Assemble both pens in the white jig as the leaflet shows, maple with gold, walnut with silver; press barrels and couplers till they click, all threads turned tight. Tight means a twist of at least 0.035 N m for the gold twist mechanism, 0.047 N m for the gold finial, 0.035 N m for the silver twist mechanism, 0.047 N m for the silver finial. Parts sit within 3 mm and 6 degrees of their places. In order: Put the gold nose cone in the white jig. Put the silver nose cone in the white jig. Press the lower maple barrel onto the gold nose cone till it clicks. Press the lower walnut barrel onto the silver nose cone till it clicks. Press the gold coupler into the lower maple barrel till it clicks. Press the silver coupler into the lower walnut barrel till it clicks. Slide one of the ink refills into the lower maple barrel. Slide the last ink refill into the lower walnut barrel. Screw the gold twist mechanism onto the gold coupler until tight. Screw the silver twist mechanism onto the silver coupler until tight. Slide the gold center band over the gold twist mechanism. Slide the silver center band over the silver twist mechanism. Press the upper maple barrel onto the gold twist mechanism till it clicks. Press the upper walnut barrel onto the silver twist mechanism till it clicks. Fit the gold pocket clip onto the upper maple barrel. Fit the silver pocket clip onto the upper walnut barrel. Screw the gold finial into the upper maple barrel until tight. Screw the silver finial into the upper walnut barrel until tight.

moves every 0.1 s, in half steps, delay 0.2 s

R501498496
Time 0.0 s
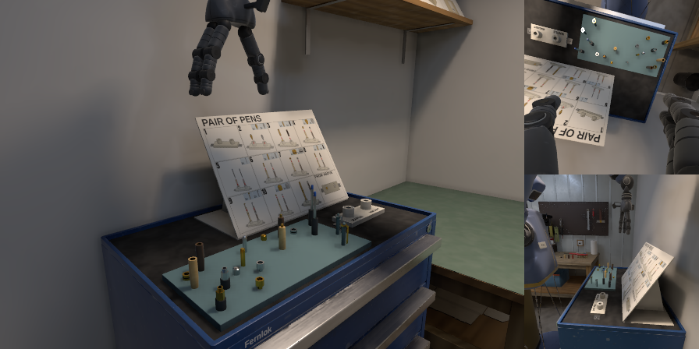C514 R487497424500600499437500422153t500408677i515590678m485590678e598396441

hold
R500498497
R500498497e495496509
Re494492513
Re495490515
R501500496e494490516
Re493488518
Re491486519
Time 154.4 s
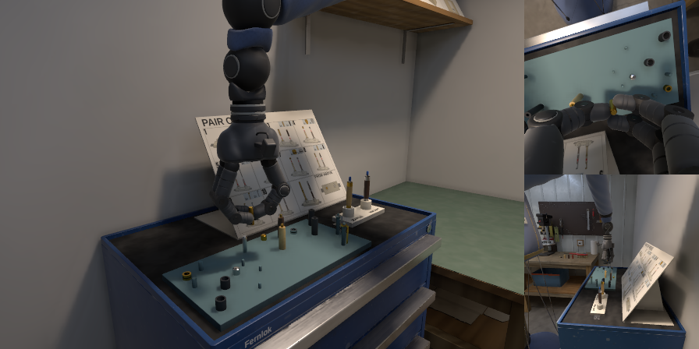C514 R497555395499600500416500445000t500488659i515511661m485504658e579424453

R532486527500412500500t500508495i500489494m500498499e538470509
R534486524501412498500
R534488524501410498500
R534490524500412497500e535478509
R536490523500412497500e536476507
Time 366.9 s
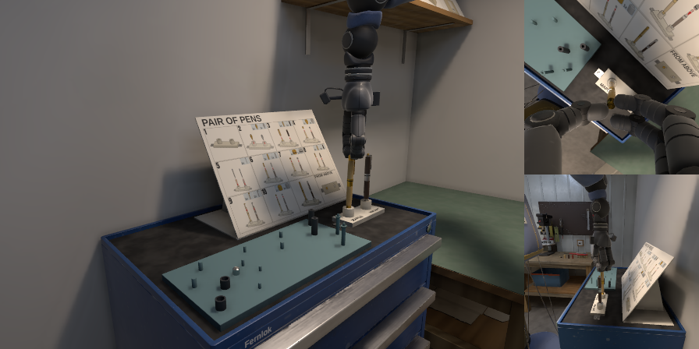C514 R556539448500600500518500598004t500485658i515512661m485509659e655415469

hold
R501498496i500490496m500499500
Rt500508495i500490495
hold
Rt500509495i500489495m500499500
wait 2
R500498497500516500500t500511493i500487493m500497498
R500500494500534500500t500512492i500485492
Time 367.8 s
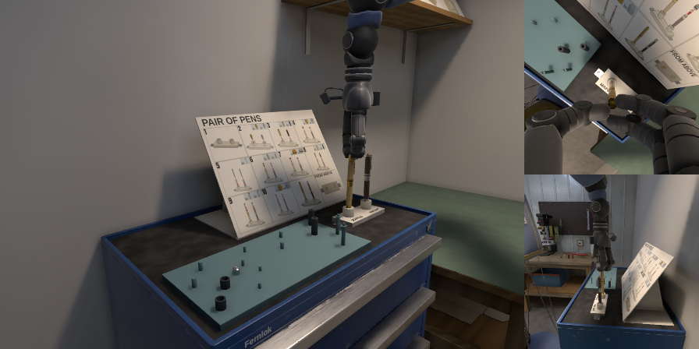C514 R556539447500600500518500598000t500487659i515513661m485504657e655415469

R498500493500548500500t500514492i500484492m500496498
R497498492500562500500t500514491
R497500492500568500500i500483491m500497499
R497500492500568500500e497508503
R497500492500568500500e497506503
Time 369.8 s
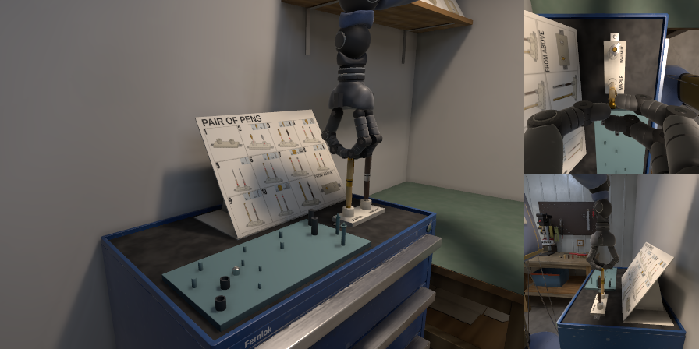C514 R552539447500600500551500414000t500487659i515514662m485501656e652422471

R500500503500568500500e505512504
R500500503502568501500
R502500501502568501500
R502500501500564500500e507510504
R500500500500554500500
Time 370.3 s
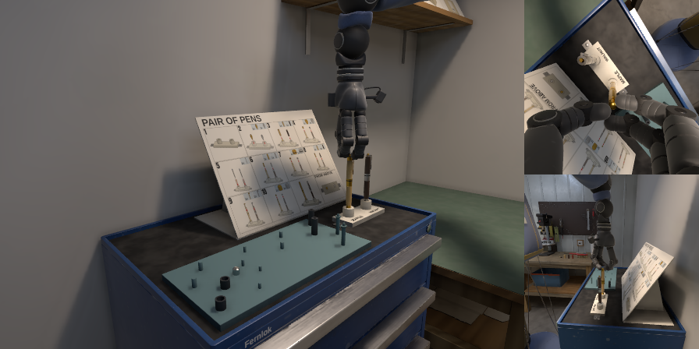C514 R552539449500600500489500401000t500487659i515514662m485501656e653425472

R501500498502542501500
R501500498502522501500
hold
R500500497500502500500
hold
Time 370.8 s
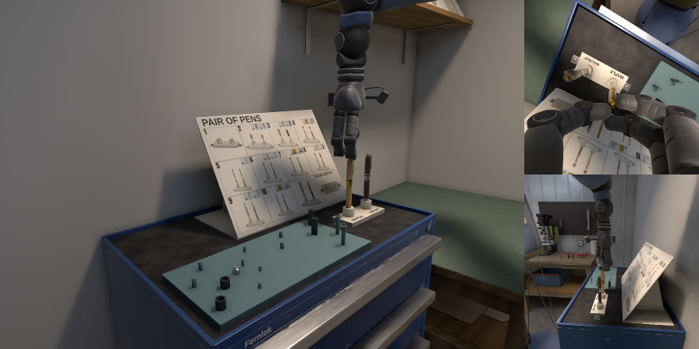C514 R552539449500600500459500409000t500487659i515514662m485501656e653425472

R500500497500502500500
R500500497500510500500
R501500498502522501500
R501500498502534501500e506504500
R503500500500542500500
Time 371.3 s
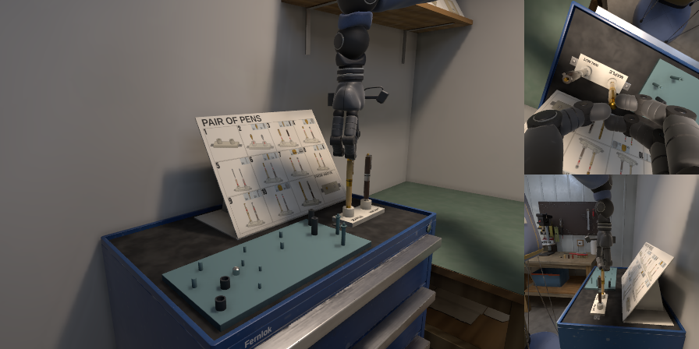C514 R552539449500600500454500411000t500488659i515514662m485501656e653426473

R503500500500546500500
R504500498500546500500
R504500498502546501500e501500498
R504500498502544501500e501478493
R503500497500538500500
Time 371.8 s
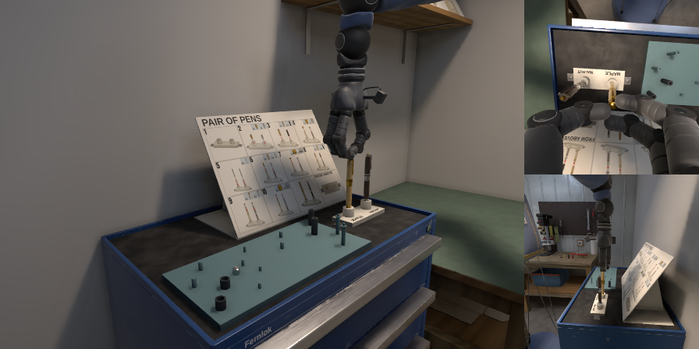C514 R553539450500600500420500440000t500488659i515514662m485501656e655426472

R503500497500528500500
R501500498501516498500e502500501
hold
hold
hold
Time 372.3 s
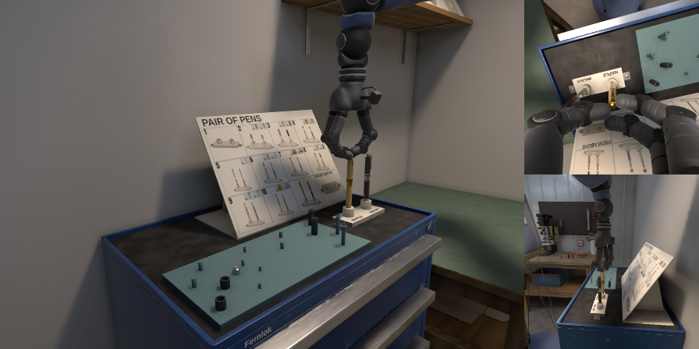C514 R553539450500600500409500459000t500488659i515514662m485501656e654423472

R498498496t500510494i500485492m500500499
R495496496t500507496i500487494m500502501
Rt500505497i500489495m500504502
R498496496502498501500t500504498i500490496
R498496496502490501500t500503498i500491495m500504502
R498496496500480500500i500492496m500503502
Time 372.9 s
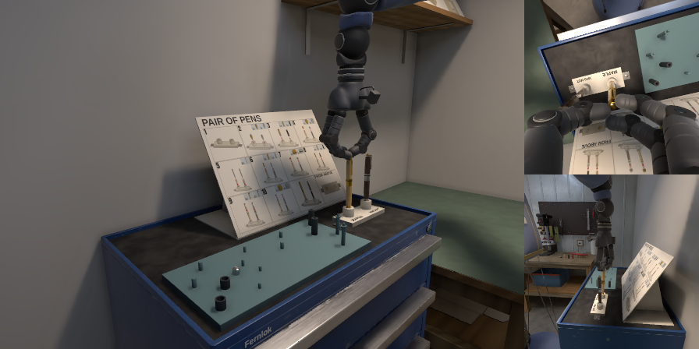C514 R552539450500600500409500459000t500487659i515513662m485504657e654423472

R498498496500474500500t500502499
R498498496500470500500i500493496m500502501
R500498494500472500500e501496498
R500498494500476500500t500502499
Ri500494497
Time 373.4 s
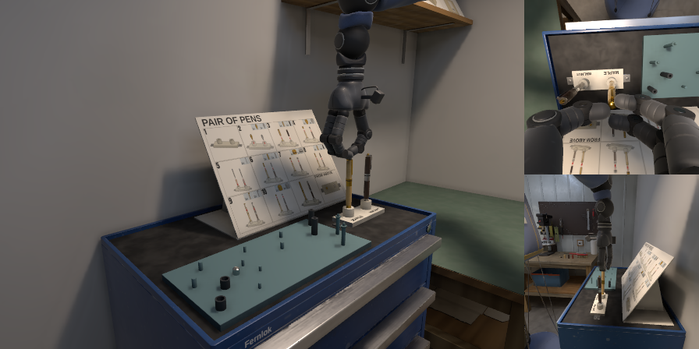C514 R552539450500600500421500438001t500486659i515513662m485507659e653422471

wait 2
Rt500502499i500496498
Rt500501500i500498499
Rt500499500i500501500m500501500
Rt500497500i500502500m500502500
Rt500496500i500504500m500504500
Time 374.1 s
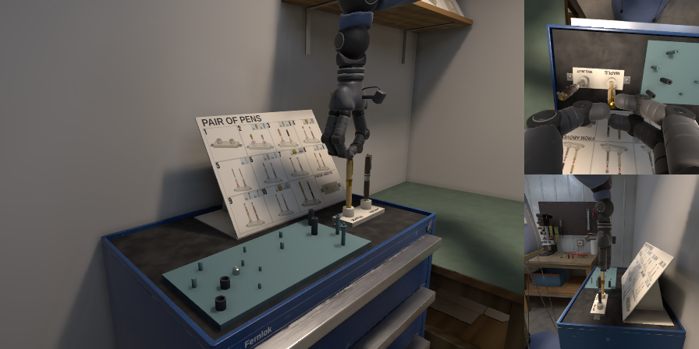C514 R552539450500600500425500434002t500486660i515513662m485507659e653422471

Rt500495500i500505500m500505500
Ri500505499m500508500
Ri500503499m500507501
Rt500499499i500501499
Ri500500499m500503501
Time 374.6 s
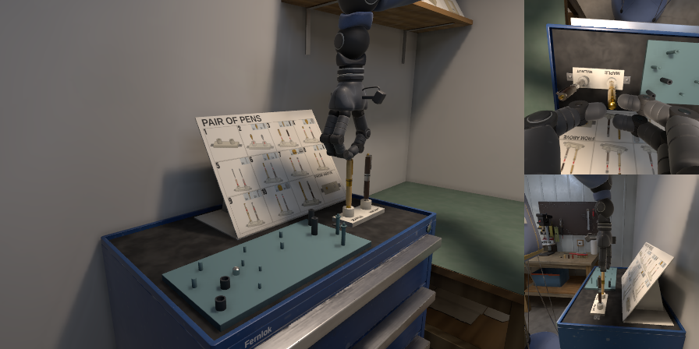C514 R552539450500600500425500434014t500481659i515519661m485515659e653422471

hold
hold
R500494497500498500500t500497500i500503500m500503500
R498480496m500503500
R497468492500496500500
R483468477500484500500
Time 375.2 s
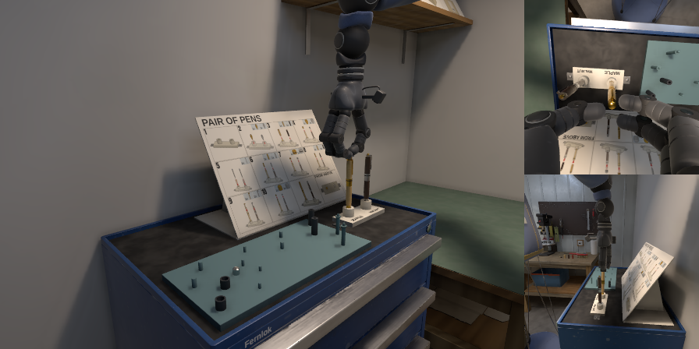C514 R552539450500600500425500433018t500479658i515519660m485519660e653422471

R464478459501470498500
R448498441501452498500e429482494
R437518429500438500500e414486492
R432528426500424500500e407494491
R433530424500414500500e408496490
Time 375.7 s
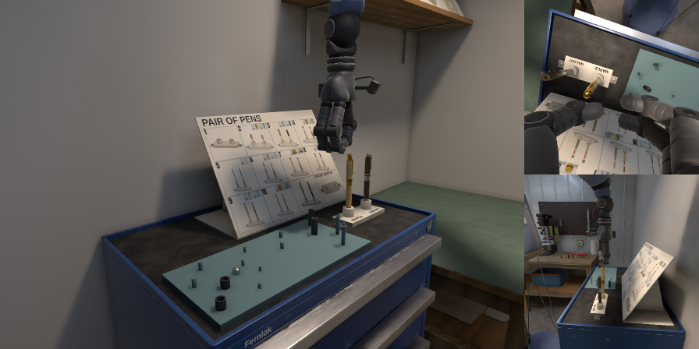C514 R541536438500600500454500411021t500478658i515521660m485521660e638415469

R439530424499412502500e410500485
R442530426499410502500e414502484
R447530430499410502500e416504481
R445528432499410502500e417504476
R447528433499412502500e417508474
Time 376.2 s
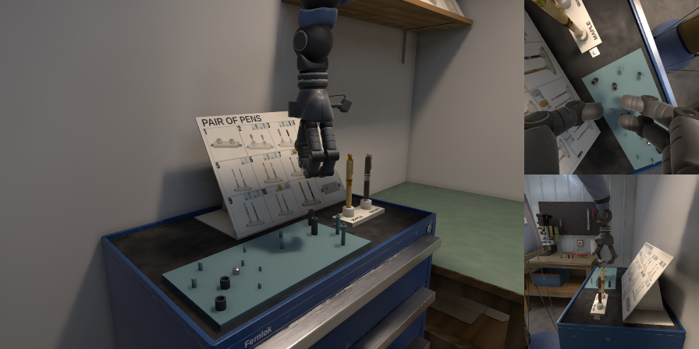C514 R524545418501600500537500407021t500478658i515521660m485521660e610414463

R450530433500412500500e419508472
R448530432500410503500e418506466
R447530430499412502500e418508464
R441532428500412500500e412512458
R438534425499416502500e411514453
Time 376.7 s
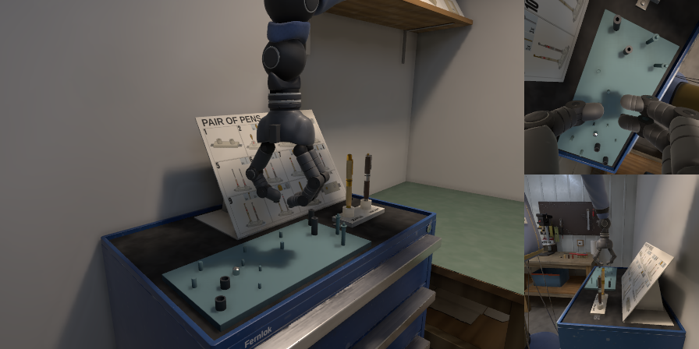C514 R508554399501600500595499468021t500478658i515521660m485521660e585414453

R440534429499428502500e419516454
R447532436500444503500e429518457
R457530449500464503500e442520463
R466526460500484503500
R475524471499494502500
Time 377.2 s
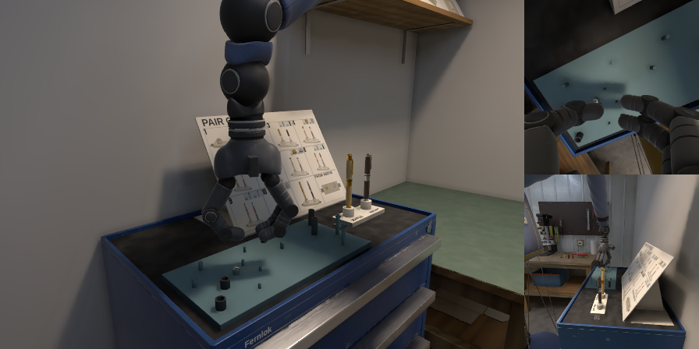C514 R494563383501600500597499526021t500478658i515521660m485521660e566416442

R484520481
R494508489
hold
hold
hold
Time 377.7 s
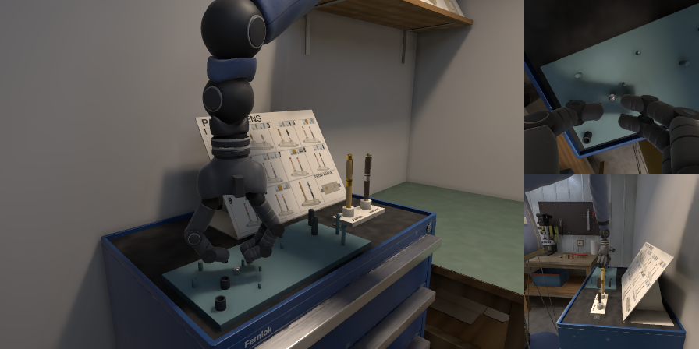C514 R489569377500600500595500531021t500478658i515521660m485521660e558421437

R500508497500498500500
R501520498500496500500
R503526497502496501500
R503526497502496501500
R500520497
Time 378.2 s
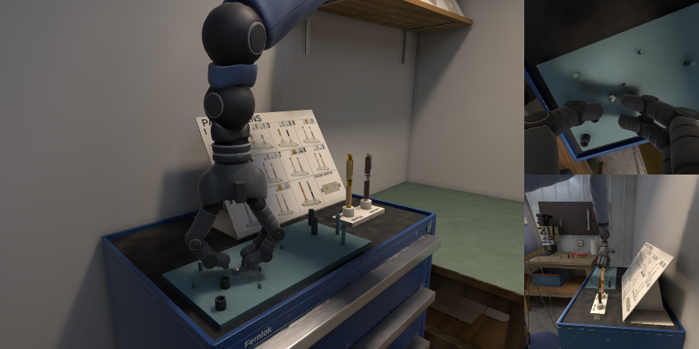C514 R489573377500600500594500533021t500478658i515521660m485521660e557424437

R500514497
hold
R500500497
R500498497t500506500i500495500m500496500
Rm500495500
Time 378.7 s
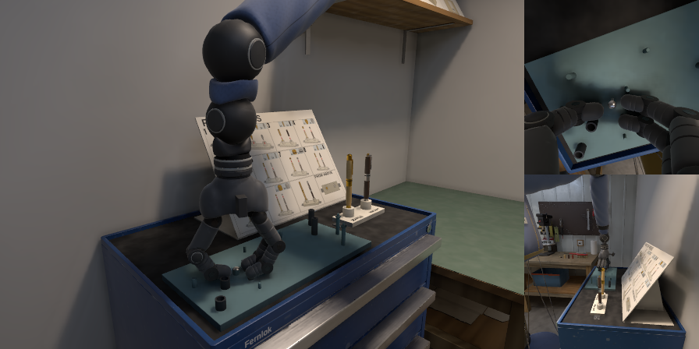C514 R489576377500600500594500534021t500478658i515521660m485521660e555426437

Rt500506500i500495500m500495500
Rt500504500i500494500m500495500
Ri500495500m500495500
Rt500503500i500495500m500495500
Rt500503500i500498500m500495500
